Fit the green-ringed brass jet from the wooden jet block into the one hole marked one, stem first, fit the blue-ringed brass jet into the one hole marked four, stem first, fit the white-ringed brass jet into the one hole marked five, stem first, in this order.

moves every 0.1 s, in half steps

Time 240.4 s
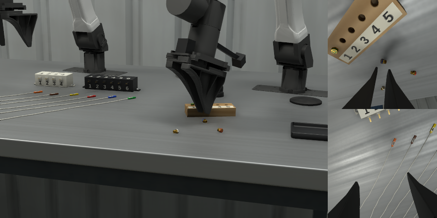C515 R411537532500600500590500457075 L520562471479596482566500425016

L502490500484422510500
L500494500483422507500
L500496500483420505500
L500498500481422503500
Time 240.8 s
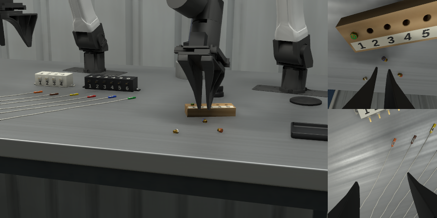C515 R411537532500600500590500457075 L520561471489592463594498466016

L500498500482422501500
L502498502480422499500
L501500504482422497500
L503504505484428496500
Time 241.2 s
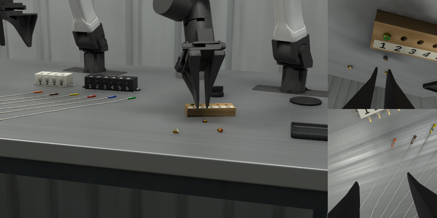C515 R411537532500600500590500457075 L520560472514587452597497523016

L501504504487438494500
L501506504491454495500
L502506502493470495500
L502504500496484497500
